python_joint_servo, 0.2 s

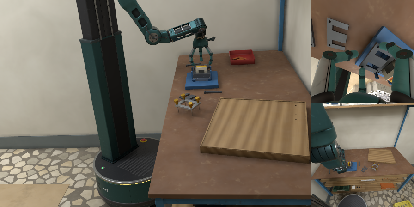R joints -46 21 82 39 -93 106, 330 359 81, 1 0 -100, 58 -81 1, 72, tips 0 -20 145, 49 28 153, -49 28 152. Torso joints 720. Base. Camera 1497 -1322 774, -62 66 -42, 76 65 -10
arm.servo_j([-0.808, 0.364, 1.431, 0.676, -1.622, 1.850])
arm.gripper.move(0.072)
arm.move_thumb(0.000, -0.020, 0.145)
arm.move_index(0.049, 0.028, 0.153)
arm.move_middle(-0.049, 0.028, 0.152)
torso.move(0.720)
base.move(0.000, 0.000, 0.000)

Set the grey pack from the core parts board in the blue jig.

arm.servo_j([-0.795, 0.360, 1.441, 0.675, -1.635, 1.843])
arm.gripper.move(0.057)
arm.move_index(0.010, 0.006, 0.141)
arm.move_middle(-0.010, 0.006, 0.141)
